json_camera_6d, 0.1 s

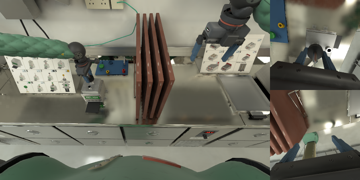R 280 -123 459, 0 58 81, 100 2 -1, 110. L -298 -80 790, 0 57 82, -12 81 -57, 48. Base. Camera 1649, 0 -58 -82
{"right": {"position": [0.280, -0.123, 0.459], "rotation": [0.023, -0.814, 0.580, 1.000, 0.019, -0.013], "gripper": 0.110}, "left": {"position": [-0.298, -0.080, 0.790], "rotation": [0.993, 0.093, -0.068, -0.115, 0.813, -0.571], "gripper": 0.048}, "base": [0.000, 0.000, 0.000]}

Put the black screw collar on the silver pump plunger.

{"right": {"position": [0.280, -0.123, 0.459], "rotation": [0.023, -0.814, 0.581, 1.000, 0.019, -0.012], "gripper": 0.110}, "left": {"position": [-0.298, -0.076, 0.793], "rotation": [0.993, 0.095, -0.064, -0.115, 0.812, -0.572], "gripper": 0.042}, "base": [0.000, 0.000, 0.000]}
